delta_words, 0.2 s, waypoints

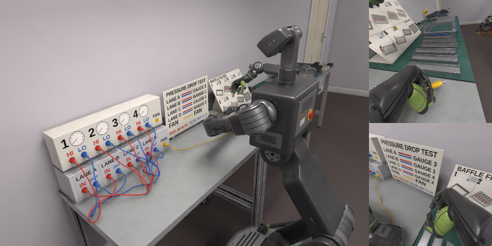R 304 536 1563, -27 86 -43, -85 0 52, 4, tips 18 33 106, 18 61 108, 6 43 74, -10 40 66, -22 39 59. L 362 725 1416, 44 89 -7, -16 0 -99, 0, tips 18 -38 105, 19 -55 107, 6 -44 68, -10 -40 61, -21 -40 55. Base. Camera 738, -3 42 91, 100 6 0

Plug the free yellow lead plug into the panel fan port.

R right 0 tipaway 0 open 1t500500500i500500500m500500500r500500500l501500499 L up 14 tipaway 0 open 1t501497499i500503499m500500498r500500498l500500498 B500500500
